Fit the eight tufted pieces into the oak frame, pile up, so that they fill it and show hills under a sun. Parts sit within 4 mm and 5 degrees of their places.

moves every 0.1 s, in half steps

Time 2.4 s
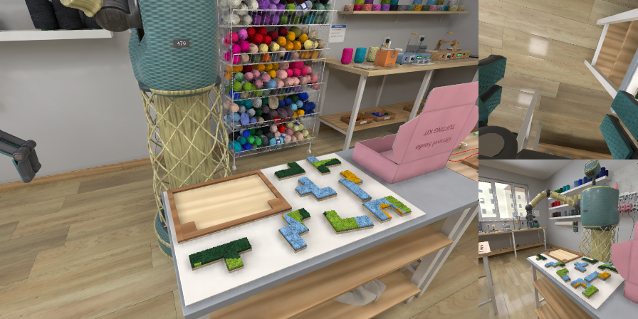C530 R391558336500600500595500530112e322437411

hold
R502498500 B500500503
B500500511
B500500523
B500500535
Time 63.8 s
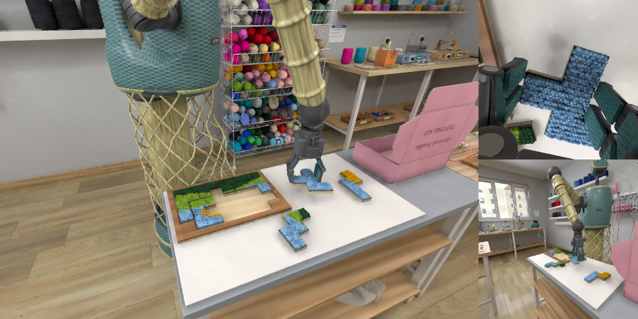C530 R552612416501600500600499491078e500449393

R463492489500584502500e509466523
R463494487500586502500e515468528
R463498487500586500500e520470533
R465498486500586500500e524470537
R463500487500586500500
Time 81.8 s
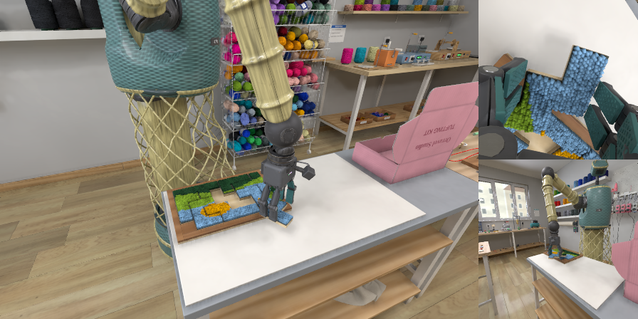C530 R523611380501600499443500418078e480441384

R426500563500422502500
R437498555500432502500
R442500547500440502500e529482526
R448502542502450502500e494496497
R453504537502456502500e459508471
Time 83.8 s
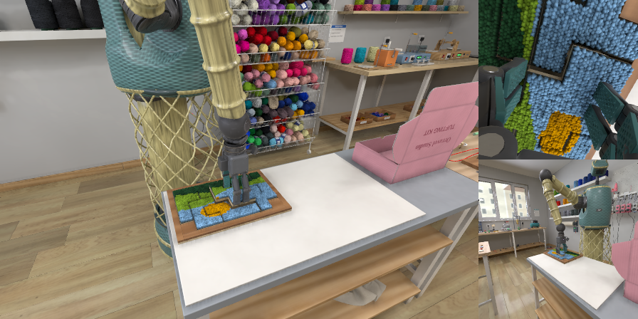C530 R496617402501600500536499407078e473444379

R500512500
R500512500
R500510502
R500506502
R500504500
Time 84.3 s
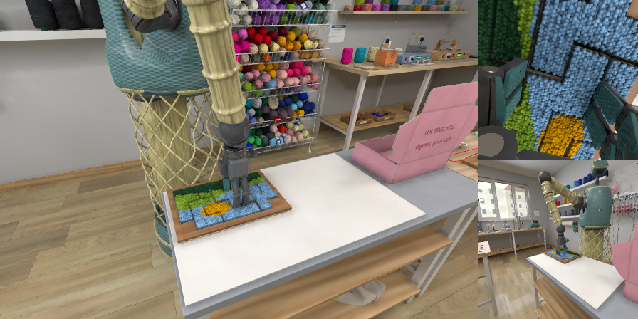C530 R496620402501600500536499407078e472447377

hold
hold
hold
hold
R500500502500500500510
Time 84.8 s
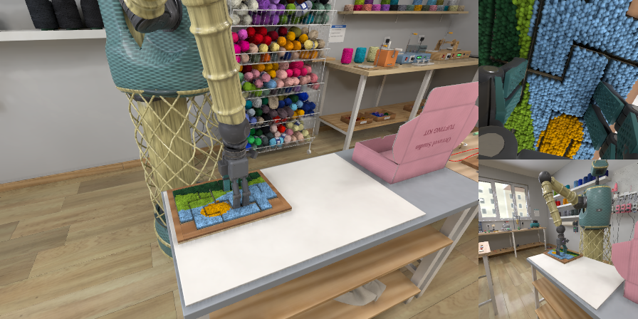C530 R496620402501600500536500407078e473447377

R500500502500500500508
hold
hold
hold
hold
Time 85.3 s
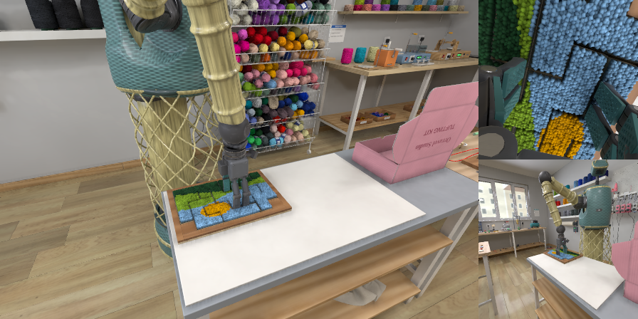C530 R496620402500600500536500407086e473447377

hold
hold
R500494500
R500482500
R502464502500500500508
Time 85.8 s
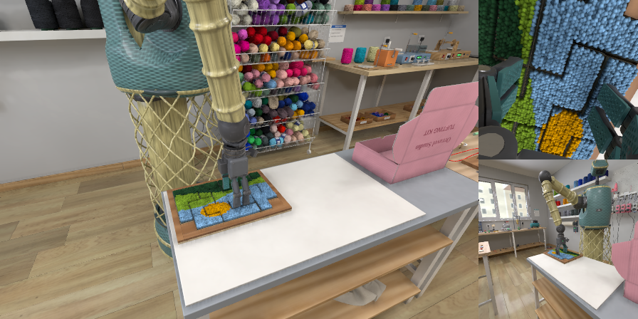C530 R496618402501600500536500407086e473446378

R502442502
R500426502498500500519
R500410502
R500408502500500500508
R502418500
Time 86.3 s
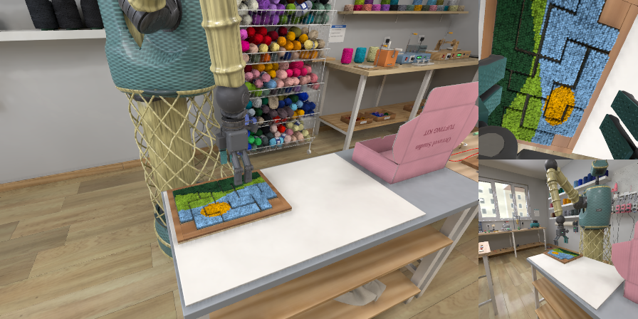C530 R496596402502600499536499407112e476423392

R502436500
R500456500
R498476500
hold
hold
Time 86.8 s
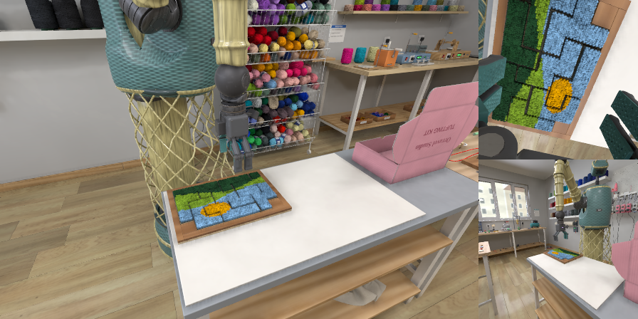C530 R496588402501600499536499407112e488410411

hold
R502500502
hold
hold
hold
R502500502
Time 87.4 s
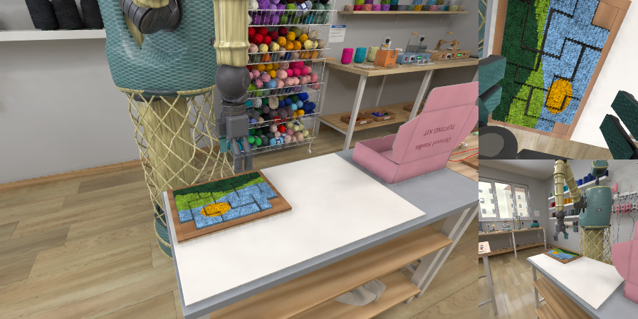C530 R496588402501600499536499407112e489411411

hold
hold
hold
hold
hold
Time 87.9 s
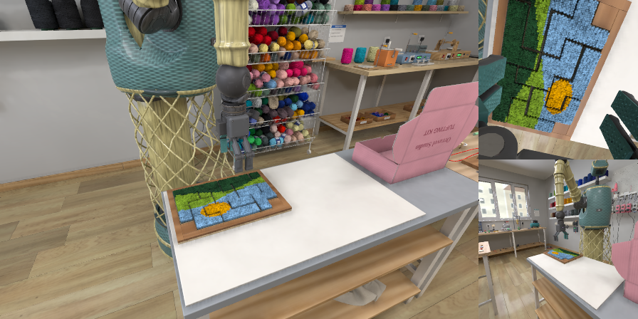C530 R496588402501600499536499407112e489411411

hold
hold
hold
hold
hold
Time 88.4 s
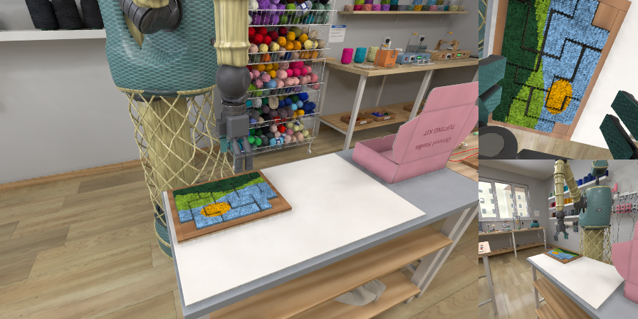C530 R496588402501600499536499407112e489411411

done
